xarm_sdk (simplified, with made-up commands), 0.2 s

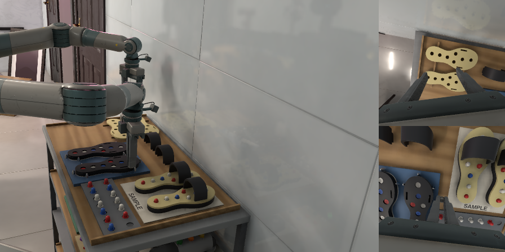R 582 -296 77, 0 0 -100, -1 -100 0, 12. L 746 180 136, 0 0 -100, 32 -95 0, 90. Base. Camera 173 -1457 726, 44 81 -38, 89 -45 7
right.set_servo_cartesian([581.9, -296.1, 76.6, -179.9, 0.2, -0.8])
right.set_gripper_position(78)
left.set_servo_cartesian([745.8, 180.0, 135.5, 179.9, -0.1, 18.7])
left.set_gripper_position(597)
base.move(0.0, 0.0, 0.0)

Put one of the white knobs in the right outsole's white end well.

right.set_servo_cartesian([602.9, -237.5, 74.9, -179.7, 0.0, -0.8])
right.set_gripper_position(0)
left.set_servo_cartesian([745.8, 180.2, 135.3, 179.9, -0.1, 18.7])
base.move(0.0, 0.1, 0.0)
